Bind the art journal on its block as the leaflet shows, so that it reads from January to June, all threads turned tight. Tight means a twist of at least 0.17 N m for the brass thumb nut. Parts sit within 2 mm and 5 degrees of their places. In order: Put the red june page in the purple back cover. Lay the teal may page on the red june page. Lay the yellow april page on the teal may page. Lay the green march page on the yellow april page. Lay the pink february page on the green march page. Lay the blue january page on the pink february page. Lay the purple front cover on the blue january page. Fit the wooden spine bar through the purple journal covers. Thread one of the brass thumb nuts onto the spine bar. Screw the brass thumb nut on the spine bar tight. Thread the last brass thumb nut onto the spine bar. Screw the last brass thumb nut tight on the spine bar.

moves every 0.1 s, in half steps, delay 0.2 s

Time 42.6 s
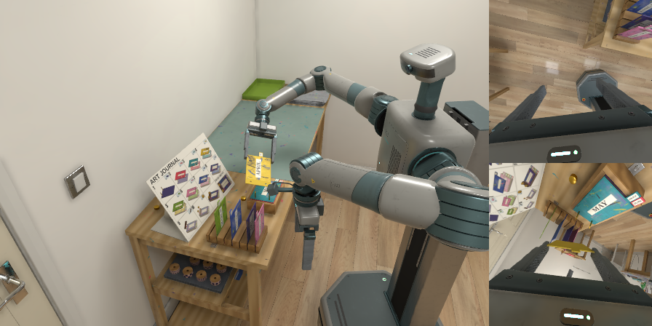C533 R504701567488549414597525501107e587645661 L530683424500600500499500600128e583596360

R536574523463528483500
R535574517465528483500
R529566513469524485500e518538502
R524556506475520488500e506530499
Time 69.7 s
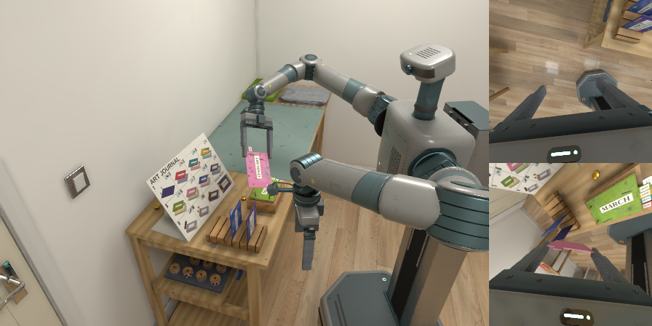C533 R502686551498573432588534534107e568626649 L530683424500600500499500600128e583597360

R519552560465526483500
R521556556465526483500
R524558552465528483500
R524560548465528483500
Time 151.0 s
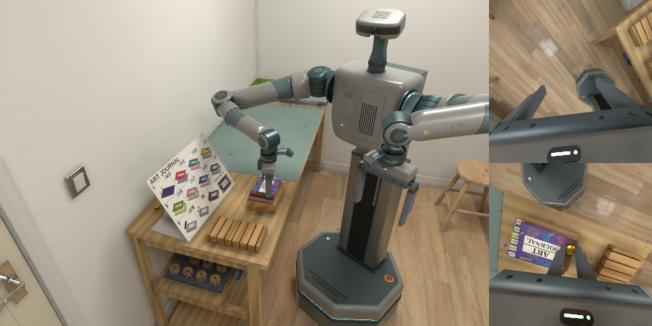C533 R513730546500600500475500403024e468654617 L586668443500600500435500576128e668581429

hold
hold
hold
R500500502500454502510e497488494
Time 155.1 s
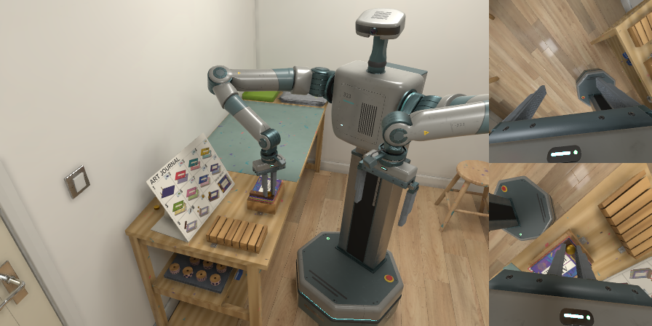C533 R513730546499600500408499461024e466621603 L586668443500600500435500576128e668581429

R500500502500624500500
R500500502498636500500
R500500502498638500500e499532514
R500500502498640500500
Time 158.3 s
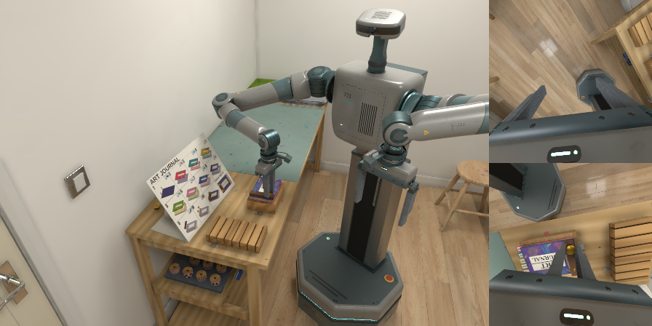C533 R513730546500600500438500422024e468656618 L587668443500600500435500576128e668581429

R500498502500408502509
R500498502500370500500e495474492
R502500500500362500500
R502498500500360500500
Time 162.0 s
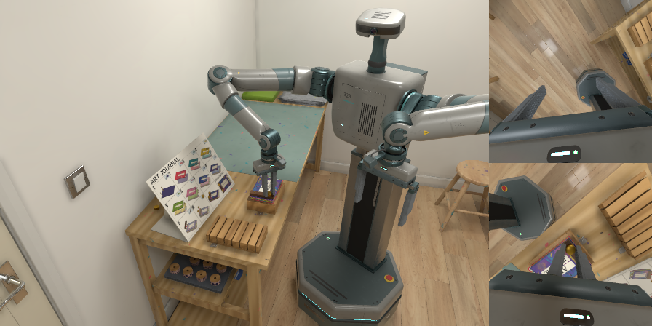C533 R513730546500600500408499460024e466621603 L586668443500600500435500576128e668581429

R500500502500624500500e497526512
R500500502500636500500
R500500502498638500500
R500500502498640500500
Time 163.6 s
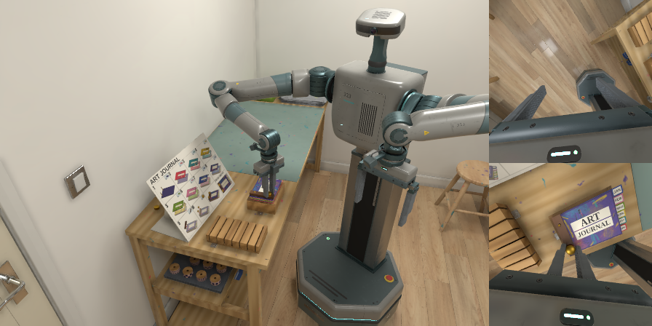C533 R513730546500600500585500553024e466640612 L587668443500600500435500576128e668581429

R500500502500638500500
R500500502500640500500
R500500502498640500500e505528508
R500500502498640502500
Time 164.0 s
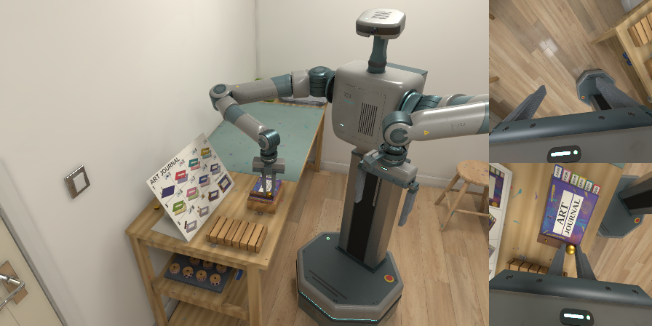C533 R513730546500600500596500474024e466644614 L587668443500600500435500576128e668581429

R500500502500640502500
R500500502500640500500e506528504
R500500502500640500500
R502500502498640500500
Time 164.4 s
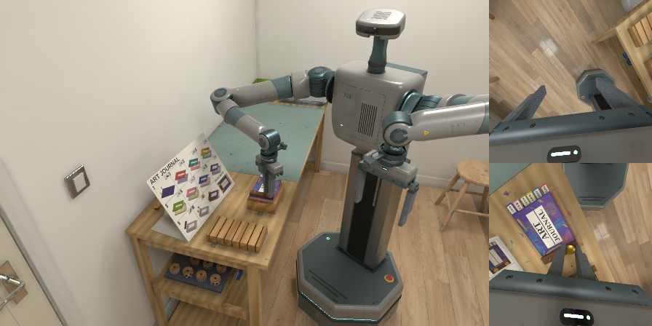C533 R513730546499600500546500411024e467650616 L587668443500600500435500576128e668582429

R502500502500640500500e506526504
R502498500498634500500
R502498500500596500500
R502498500
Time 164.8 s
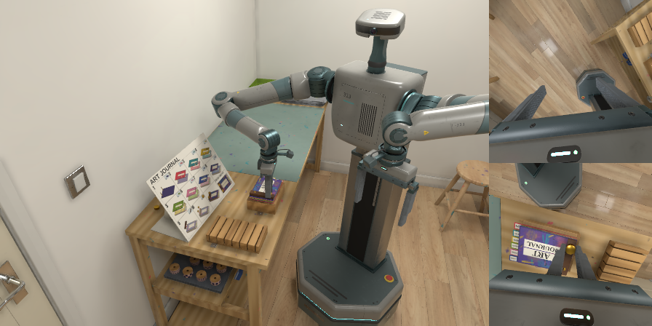C533 R513730546500600500466500406025e468655617 L586668443500600500435500576128e668581429

R502498500500518500500
hold
hold
hold
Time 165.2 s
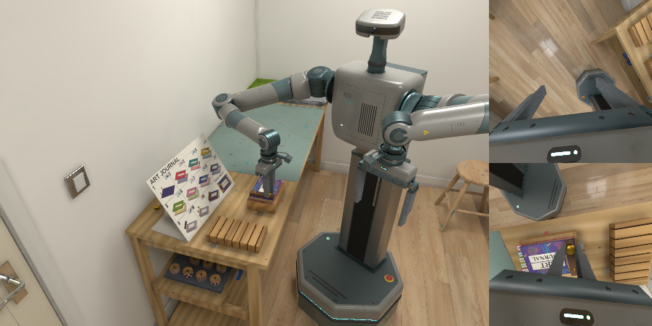C533 R513730546500600500439500421024e469657617 L586668443500600500435500576128e668581429

R500498500500500500510
R500498500500500500509
hold
R502500502
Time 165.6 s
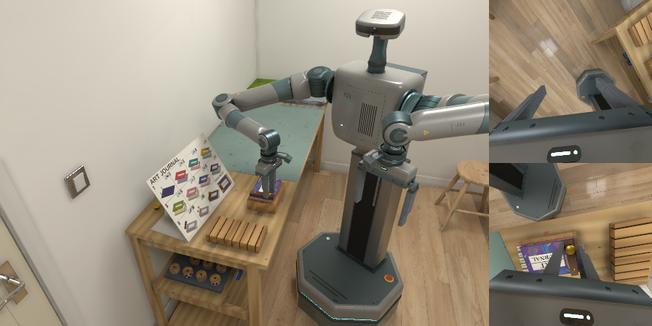C533 R513730546500600500438500421034e469657617 L586668443500600500435500576128e668581429

R502500502498492500500
R502500502498454500500
R502498502500410500500e494478496
R502498502500378500500
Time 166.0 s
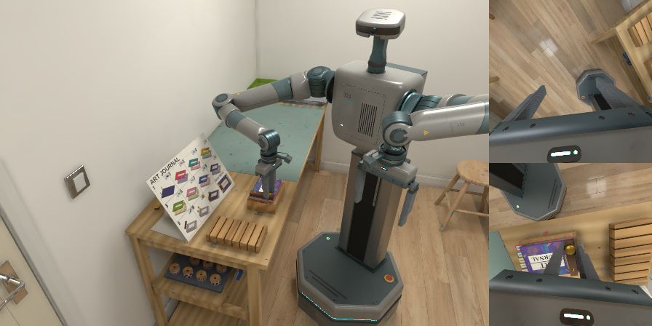C533 R513730546500600500440500420033e469657617 L586668443500600500435500576128e668581429

R502498502500372500500
R500498502500408500500
R500498502500450500500
hold
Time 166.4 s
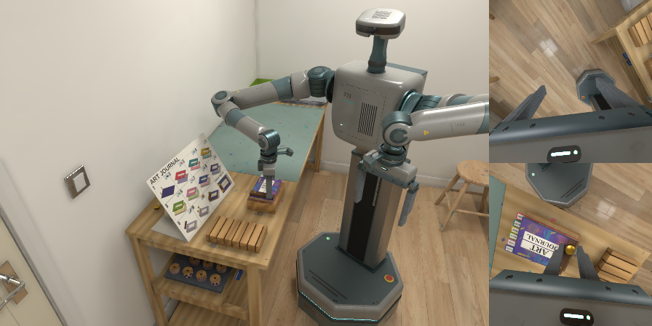C533 R513730546500600500503500400033e468653617 L586668443500600500435500576128e668581429

R502500502500496500482
hold
hold
hold
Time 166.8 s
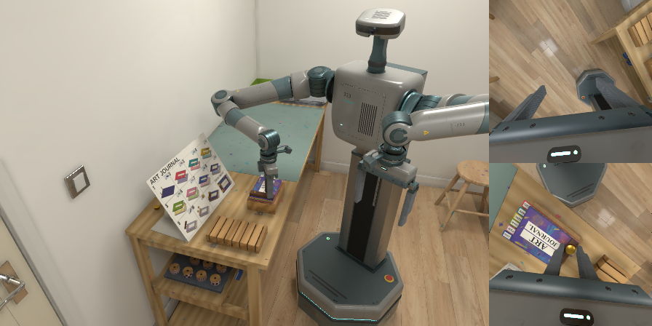C533 R513730546500600500516500401024e468652617 L586668443500600500435500576128e668581429

R502498502500508500500
R502498502500546500500e500502500
R502498502500592500500
R500498502500624502500
R500498502500630502500e506526504
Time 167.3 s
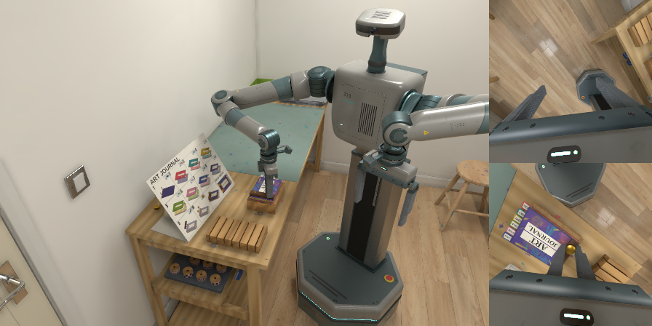C533 R513730546500600500510500400024e468653617 L586668443500600500435500576128e668581429

R500500500500594502500
R502500500498550500500
hold
hold
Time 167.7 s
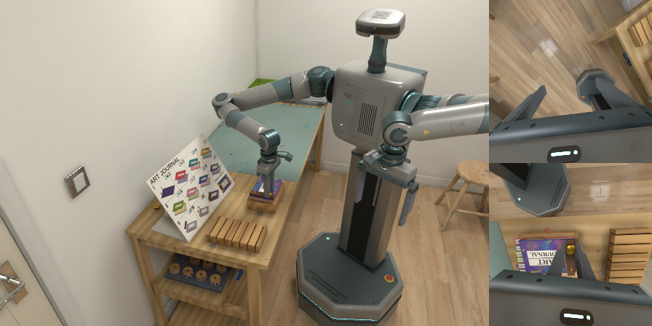C533 R513730546499600500444500417024e469656617 L586668443500600500435500576128e668581429

R500500500500502500500
R500500500500502500512
hold
hold
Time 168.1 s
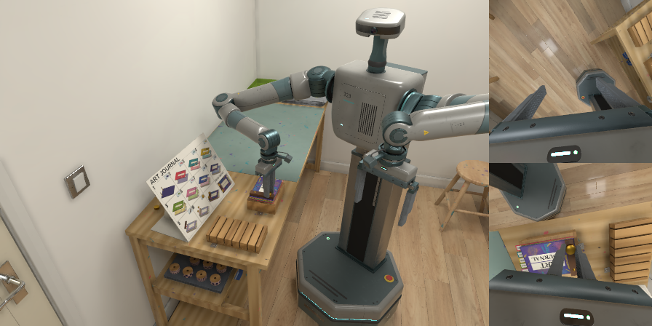C533 R513730546500600500439500421024e469657618 L586668443500600500435500576128e668581429

R502498502
hold
hold
hold
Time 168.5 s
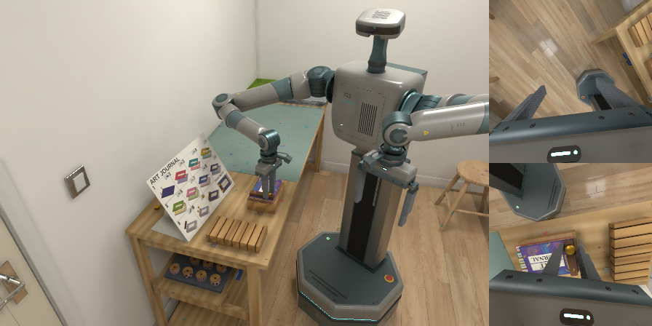C533 R513731546500600500438500421036e469657618 L586668443500600500435500576128e668581429

R500498502500454500497
R500498502500408500500e494478496
R500498502500372500500
R502500502500364500500
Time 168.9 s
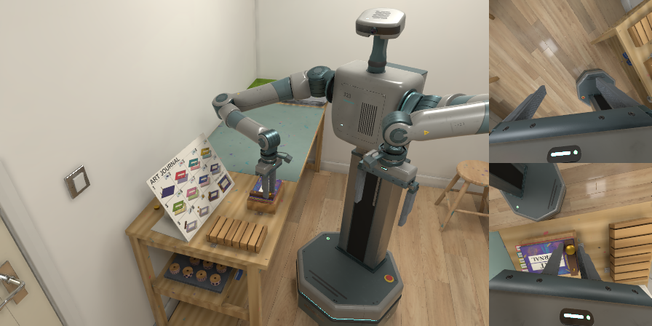C533 R513730546500600500442500418033e469656618 L586668443500600500435500576128e668581429

R502500502500360500500e495472490
R502500502500360500500
R502498502500360500500
R502498502500360500500e495468488
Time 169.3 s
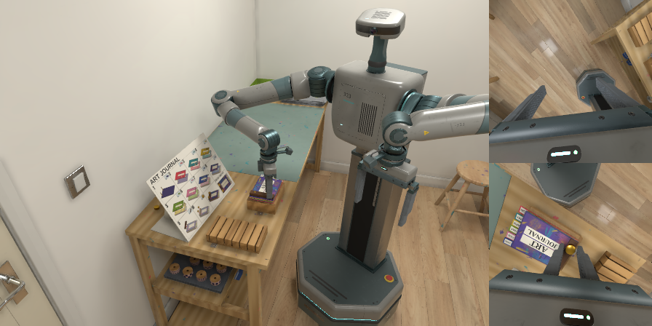C533 R513731546500600500516500401033e468652617 L586668443500600500435500576128e668581429

R502498500500360500500
R500498500500360502500
R502498502500362500500
R502498502500362500500e497472488
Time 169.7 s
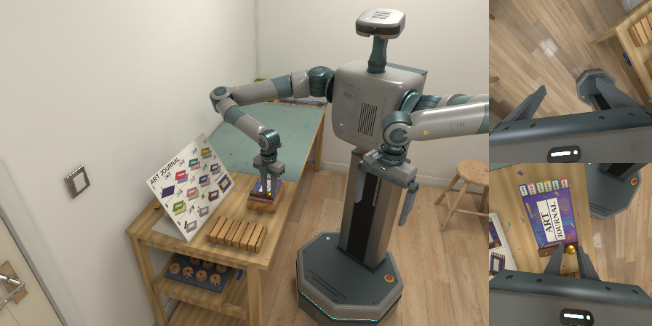C533 R513730546500600500584500445033e467647615 L586668443500600500435500576128e668581429

R502498502500360500500
R500498502500368500500
R502498502500406500500
R500498502500450500500
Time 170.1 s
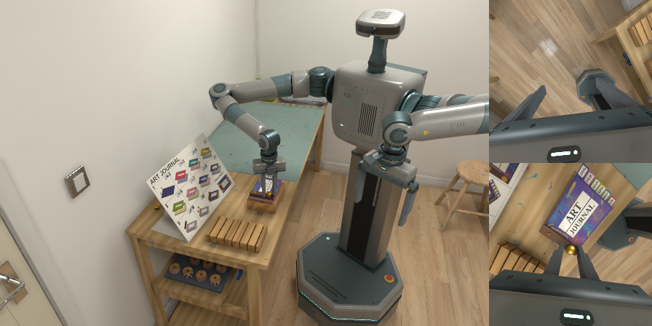C533 R513730546500600500597501524033e466642613 L586668443500600500435500576128e668581429

hold
R502500502500498500482
Re501494492
hold
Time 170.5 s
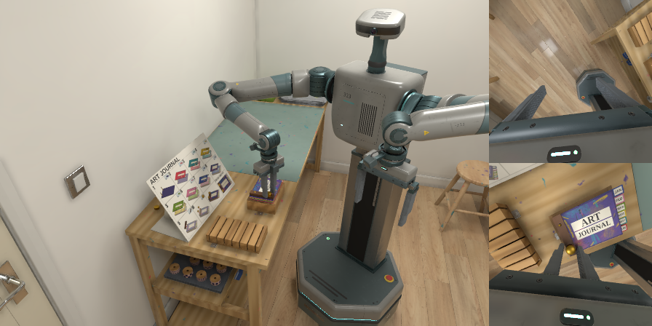C533 R513730546500600500579501562033e466640613 L586668443500600500435500576128e668581429

hold
R500498500500508500500
R500498500500546500500
R500498500500590500500
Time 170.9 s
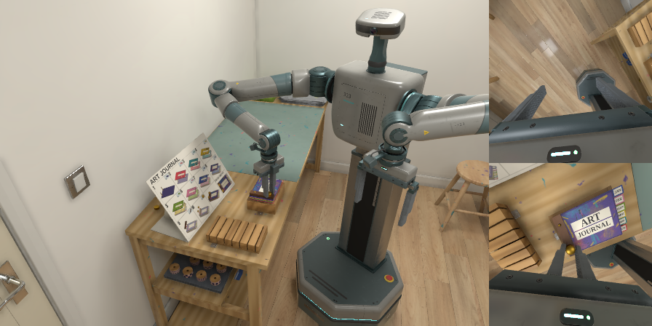C533 R513730546500600500579500561024e466639612 L586668443500600500435500576128e668581429

R500498502500624500500e503526508
R500500502498630502500
R500500502498594502500
R500500502500550500500
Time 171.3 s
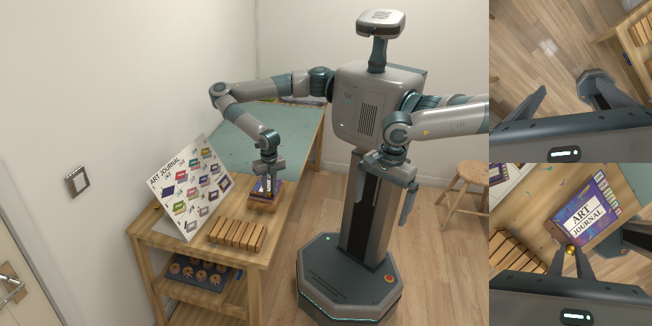C533 R513730546500600500597500525025e466642613 L586668443500600500435500576128e668581429

R500500502500518500500
hold
hold
hold
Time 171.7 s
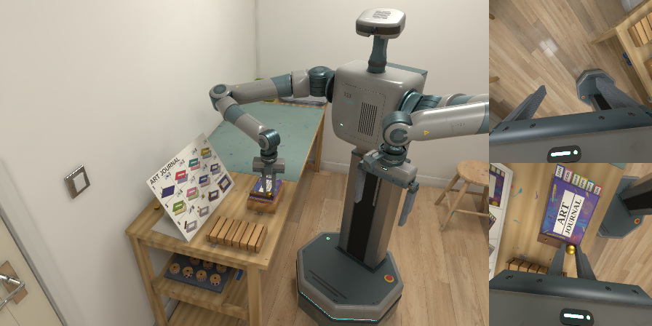C533 R513730546500600500599500484024e466645614 L587668443500600500435500576128e668581429

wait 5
R500500500500500500512
hold
hold
R502498502
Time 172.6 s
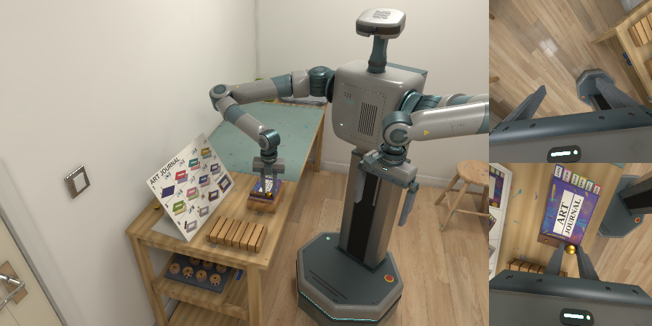C533 R513730546500600500599500483036e466645614 L586668443500600500435500576128e668581429

hold
hold
R502498502
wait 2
R502498502500454500497e499488494
R502498502500408500500
R502498502500372500500e497472488
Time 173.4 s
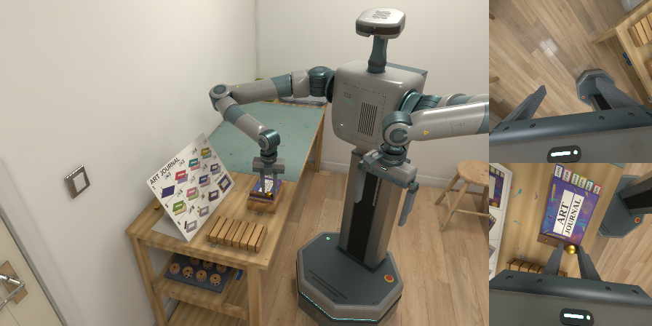C533 R513730546500600500599500483036e466645614 L586668443500600500435500576128e668581429

R500498502500362500500
R500500502500360500500e497468488
R500498502500360500500
R502498502500362500500
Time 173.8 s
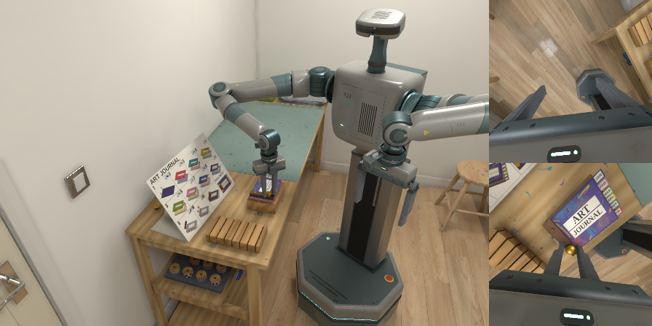C533 R513730546500600500590500544033e466641613 L586668443500600500435500576128e668581429

R502498502502362500500e497470486
R502498502500360500500
R500500502500360500500e499464484
R502498502500360500500
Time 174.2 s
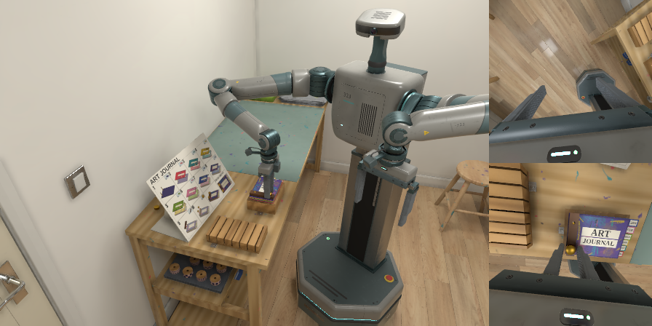C533 R513730546500600500529500596033e466636611 L586668443500600500435500576128e668581429

R500498502500360502500
R502498502500360502500
R502500502502360500500e502470478
R502498500502362500500
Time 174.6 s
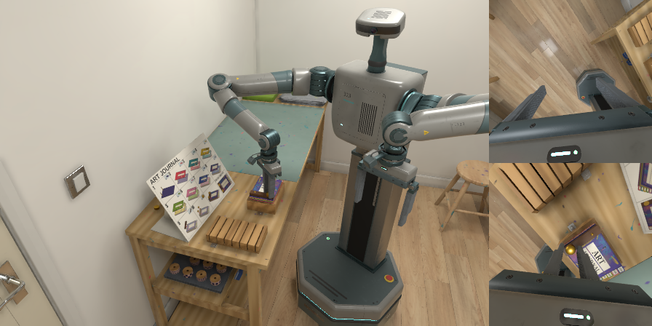C533 R513730546500600500449500586033e466631608 L586668443500600500435500576128e668581429

R500498500502368500500
R500498500500406500500
hold
hold
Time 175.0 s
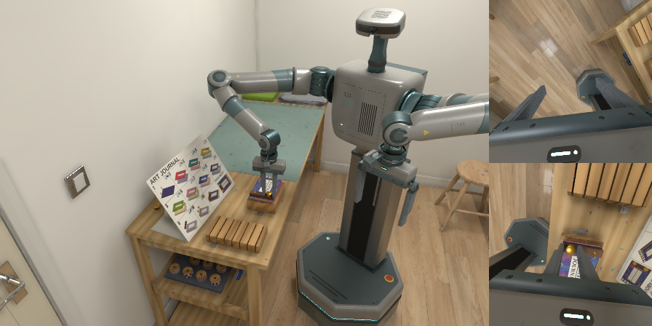C533 R513730546500600500402500522033e466626605 L586668443500600500435500576128e668581429

R500498502500498500482
Re500492496
hold
R500498502
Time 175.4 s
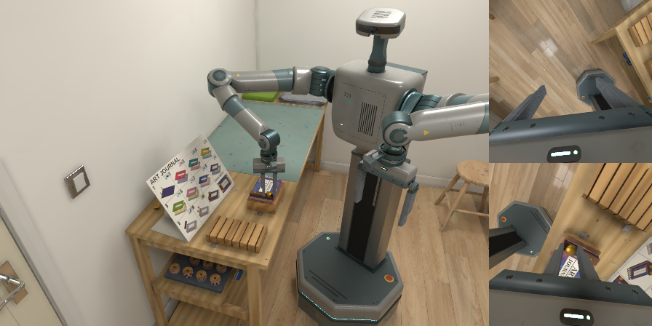C533 R513730546500600500400500500025e466625605 L586668443500600500435500576128e668581429

R500498502500508502500
R500498502500546502500
R500498502500590502500
R500498502498624500500e499528516
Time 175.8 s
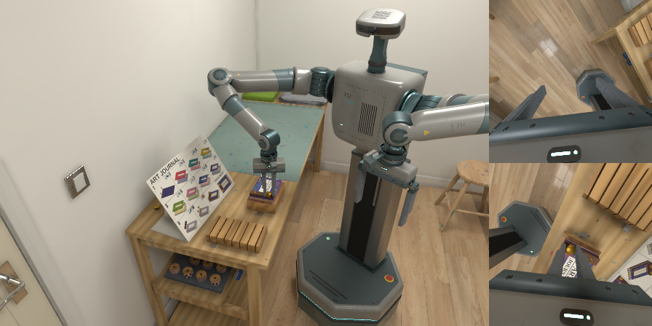C533 R513730546500600500400500501024e466624604 L587668443500600500435500576128e668581429

R500498502498638500500
R502500502498640500500
R502500502500640500500
R502500502500640500500e499530512
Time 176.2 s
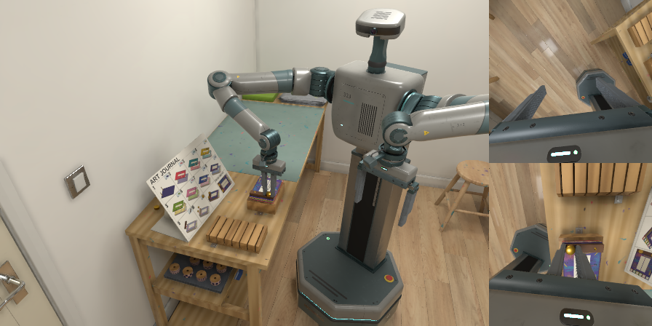C533 R513730546500600500418500558025e466628607 L586668443500600500435500576128e668582429

R502500502498642500500
R502500502498642500500
R502500502498642500500e501530514
R502500500498640500500
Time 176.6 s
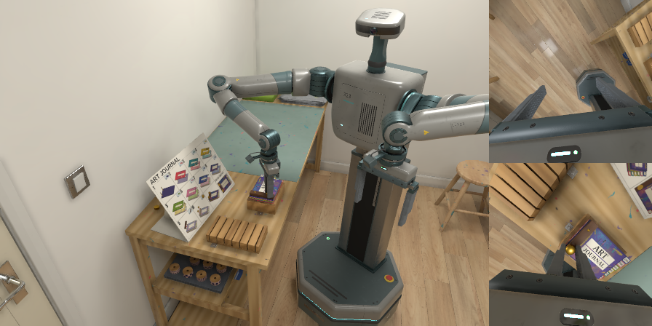C533 R513730546500600500487500599025e465633609 L586668443500600500435500576128e668581429

R502498500500640500500
R502498500498640500500e501526512
R500498502498642500500
R500498502498642500500
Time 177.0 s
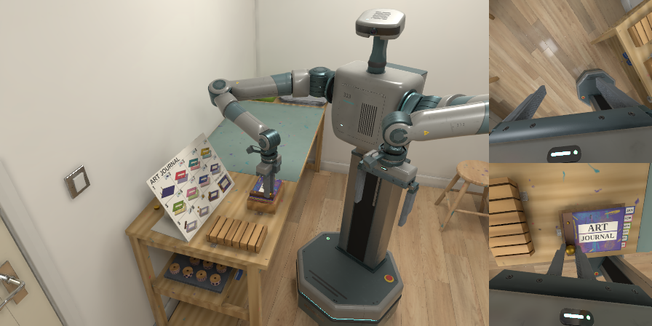C533 R513730546500600500564500577025e466639612 L586668443500600500435500576128e668582429

R500500502500634500500e503528508
R500500500500594500500
R500500500500550502500
hold
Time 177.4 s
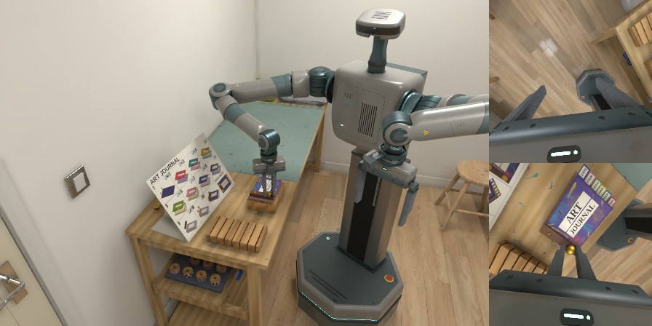C533 R513730546500600500600500505025e466644614 L586668443500600500435500576128e668581429

hold
hold
hold
hold
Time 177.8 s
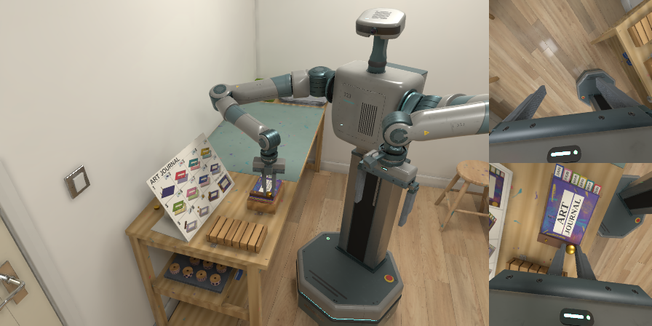C533 R513730546499600500599501483024e466645614 L586668443500600500435500576128e668581429

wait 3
R500500502500500500512
hold
hold
R502498502
hold
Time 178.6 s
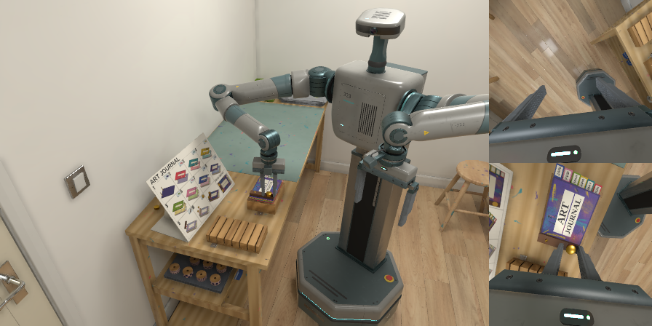C533 R513731546499600500599501483036e466645614 L586668443500600500435500576128e668581429

hold
hold
R502498502500500500479
hold
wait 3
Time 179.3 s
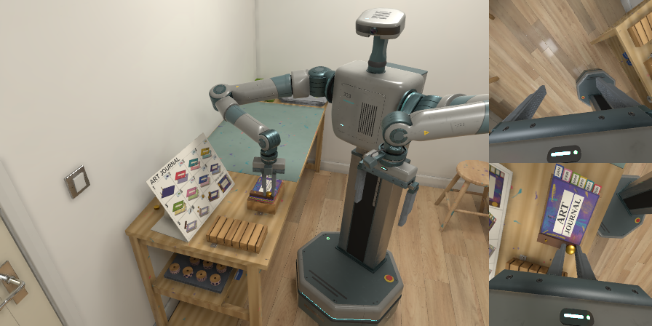C533 R513730546500600500599500483024e466645614 L586668443500600500435500576128e668581429

R500498502500504500500
R500498502500508500500
R500498502500512500500
R500498502498512500500
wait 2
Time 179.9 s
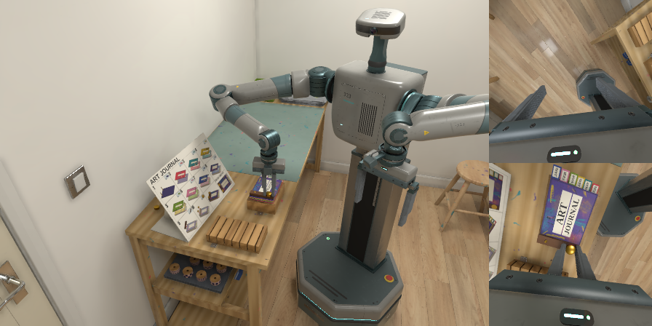C533 R513730546500600500598500480024e466645614 L587668443500600500435500576128e668581429

hold
R500498502500502500500
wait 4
R500498502500502502512
hold
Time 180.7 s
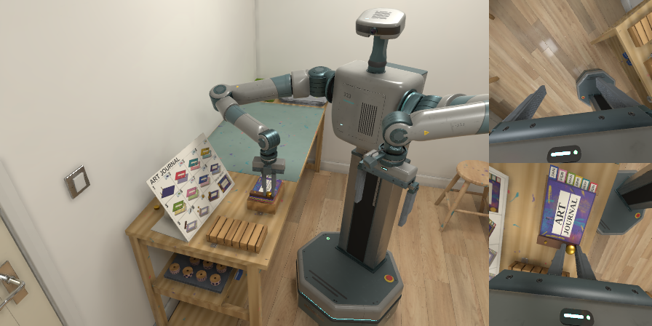C533 R513730546500600500597500477024e466645615 L586668443500600500435500576128e668581429

hold
hold
R502474502
R502448502
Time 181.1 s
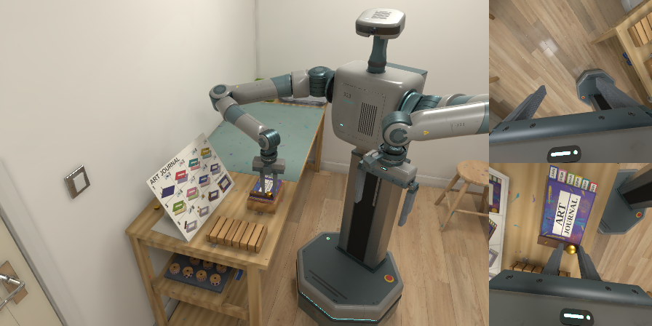C533 R513730546499600500597501476036e466645614 L586668443500600500435500576128e668581429

R502410500e494440499
R504384502500500500520
R502366500
R504368502
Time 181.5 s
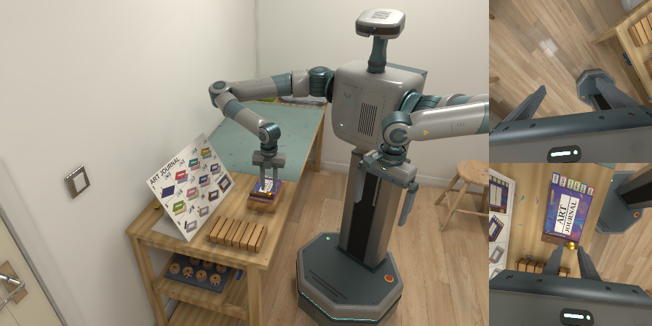C533 R513721546499600499597501476036e466641615 L586668443500600500435500576128e668581429

R502406502
R502450504
hold
hold
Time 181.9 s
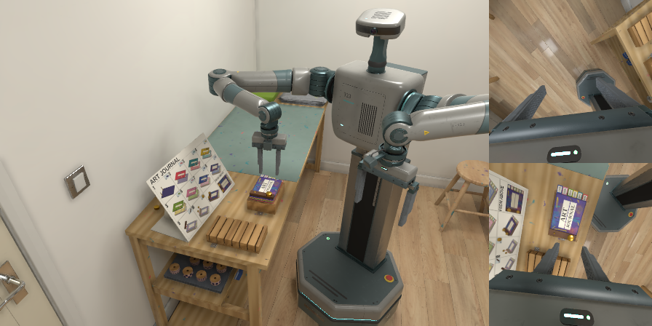C533 R513701546499600499597501476056e465628616 L587668443500600500435500576128e668581429

hold
hold
hold
B504502505
B514507519
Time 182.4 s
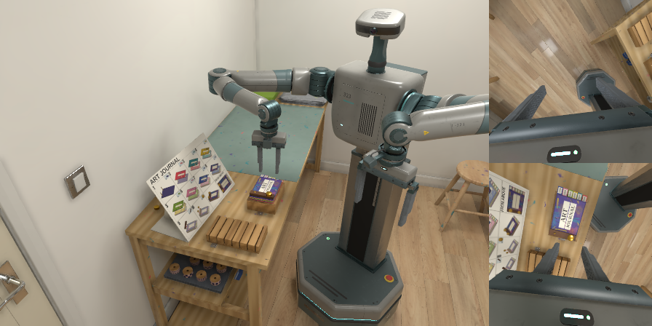C533 R513700546499600500597501476056e466627616 L586668443500600500435500576128e668581429

B527515537
B536521549
B538522551
B531518542
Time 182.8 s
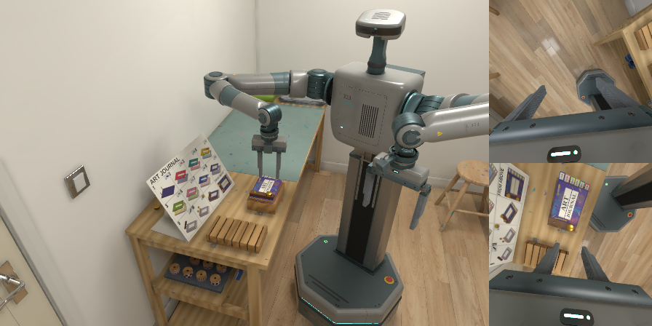C533 R513700532499600499599500483056e462627602 L593667435500600499430501571128e673581426

B518510525
hold
R500494522498500500500
hold
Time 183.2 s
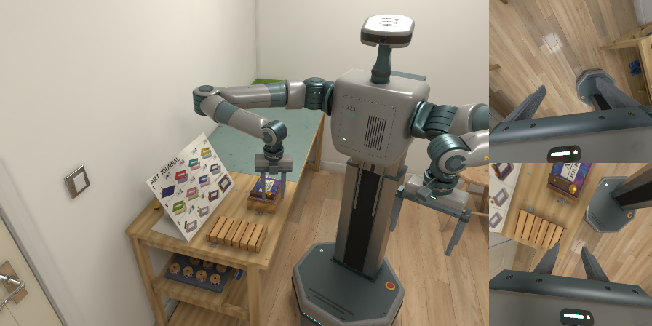C533 R515701505499600501600501493056e456626568 L605669416500600501423499563128e688582419

hold
hold
hold
hold
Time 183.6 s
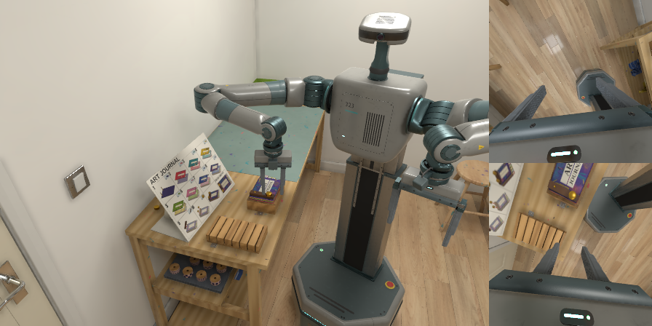C533 R514700509500600500600500493056e456627569 L604668420500600500423500564128e687581419

hold
hold
hold
hold
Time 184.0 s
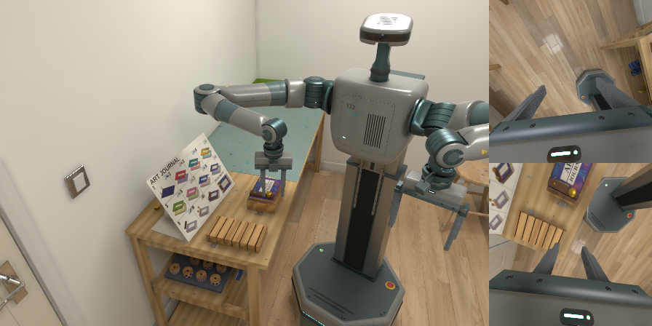C533 R515700508499600500600501493056e456626568 L604668419500600500423500564128e687581419

hold
R477492510500502500500
R452484522500504500500
R419474533500506500500
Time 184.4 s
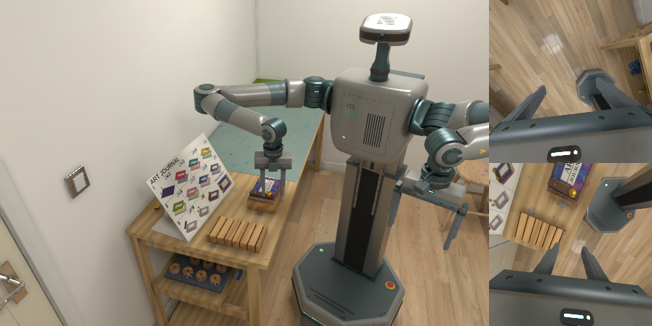C533 R514700508500600500600500493056e456627568 L604668419500600500423500564128e687581419

R400468542500508500500
R388464545500508500500
R384462544500510500500e505486609
R384464544500510500500
